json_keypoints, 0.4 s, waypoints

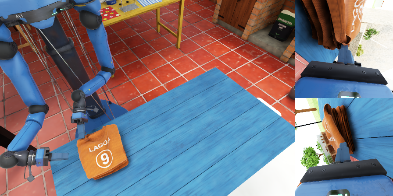R 526 -203 874, 27 84 -47, -15 -45 -88, 0. L 464 -101 875, 84 -33 -44, 40 -16 90, 0. Base. Camera 1003 53 1676, -56 26 -79, 51 86 -7
{"right": {"points": [493.4, -303.5, 930.2, 527.0, -198.2, 882.5, 524.1, -207.1, 864.9]}, "left": {"points": [363.4, -61.1, 927.2, 467.9, -102.6, 883.9, 459.8, -99.3, 865.9]}, "base": [0.0, 0.0, 0.000]}

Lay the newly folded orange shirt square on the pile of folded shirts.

{"left": {"points": [363.3, -63.5, 931.6, 474.6, -107.9, 903.3, 452.0, -99.1, 854.0]}}
